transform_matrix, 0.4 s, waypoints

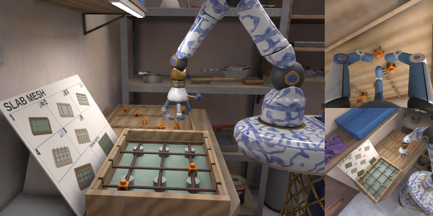R 438 -137 49, 1 0 -100, 81 58 1, 30, tips 0 -23 133, 20 12 132, -19 11 132. Base. Camera 452 912 390, 5 -96 -26, -100 -5 1
matrix: -0.584 0.812 0.007 0.438 0.812 0.584 0.003 -0.137 -0.002 0.007 -1.000 0.049; gripper: 0.030; thumb: 0.000 -0.023 0.133; index: 0.020 0.012 0.132; middle: -0.019 0.011 0.132
base: 0.000 0.000 0.000

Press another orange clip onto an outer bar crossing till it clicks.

matrix: -0.577 0.817 0.003 0.437 0.817 0.577 -0.005 -0.136 -0.006 -0.001 -1.000 0.032; gripper: 0.020; thumb: 0.000 -0.017 0.133; index: 0.016 0.010 0.132; middle: -0.015 0.009 0.132
